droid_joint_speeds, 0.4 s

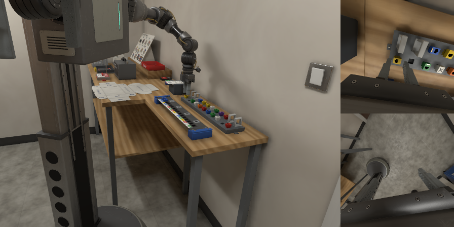R joints 4 131 -8 114 -68 36 116, 329 -559 448, 0 0 -100, 0 -100 0, 110. L joints 76 81 -114 97 -53 -6 -40, 334 589 61, 0 0 -100, 58 -82 0, 32. Torso joints 917. Base. Camera 558 -823 479, -21 91 -37, 97 24 3

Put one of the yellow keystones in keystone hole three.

[-0.01, 0.00, 0.01, 0.00, 0.00, 0.00, 0.01, 0.00, -0.05, -0.03, -0.01, -0.05, 0.06, 0.01, -0.02, 0.71, 0.000, 0.000, 0.000, 0.000]
